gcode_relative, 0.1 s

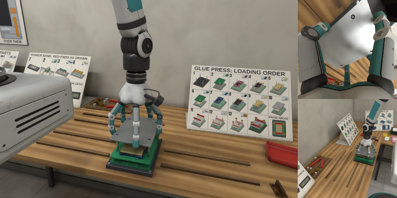R 379 -161 99, 0 0 -100, 0 100 0, 127, tips 0 -75 146, 92 -30 144, 42 55 147, -42 55 147, -92 -30 143. Base. Camera -93 -298 361, 93 19 -32, 22 -98 4

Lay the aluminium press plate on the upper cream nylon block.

G91 G1 X-0.3 Y0.1 Z-3.3 A0.0 B0.0 C0.0 S111.8
